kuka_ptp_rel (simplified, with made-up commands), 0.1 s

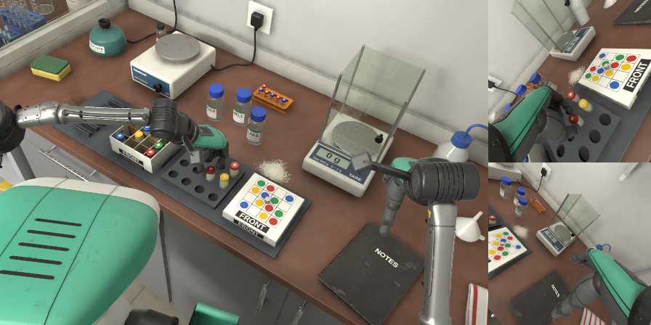R joints 152 82 -80 98 -87 107 -164, 434 -433 1138, 0 -1 -100, 100 0 0, 96, tips 15 -12 123, 21 106 124, 4 106 125, -13 107 122, -28 104 102. L joints 132 26 -95 100 90 -62 39, 538 -61 959, 0 0 -100, -77 63 0, 13, tips 16 -27 124, 15 -66 126, 6 -43 74, -10 -40 66, -22 -39 59. Torso joints 119. Base. Camera -67 -270 1724, 64 14 -76, 30 -95 8

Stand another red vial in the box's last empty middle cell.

; hold
